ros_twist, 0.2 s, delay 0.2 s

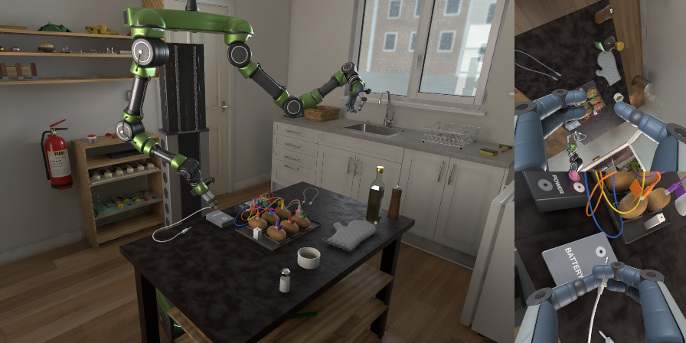R 253 -16 843, 45 40 -80, 89 -20 41, 0, tips 0 -6 128, 12 -1 127, -12 13 131. L 486 662 1294, 29 -21 -93, 90 -27 34, 34, tips 0 27 129, 12 -25 131, -12 -25 131. Base. Camera 1618 -719 1549, -78 54 -32, 57 82 2

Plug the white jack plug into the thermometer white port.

right_twist: {linear: {x: 0.014, y: 0.060, z: 0.005}, angular: {x: 0.14, y: 0.28, z: -0.62}}
right_gripper: {position: 0.000}
right_thumb: {thumb_x: 0.000, thumb_y: 0.000, thumb_z: 0.000}
right_index: {index_x: 0.000, index_y: 0.000, index_z: 0.000}
right_middle: {middle_x: 0.000, middle_y: 0.000, middle_z: 0.000}
left_twist: {linear: {x: 0.000, y: 0.000, z: 0.000}, angular: {x: 0.00, y: 0.00, z: 0.00}}
left_gripper: {position: 0.035}
left_thumb: {thumb_x: 0.000, thumb_y: 0.000, thumb_z: 0.000}
left_index: {index_x: 0.000, index_y: 0.000, index_z: 0.000}
left_middle: {middle_x: 0.000, middle_y: 0.000, middle_z: 0.000}
cmd_vel: {linear: {x: 0.000, y: 0.000}, angular: {z: 0.00}}
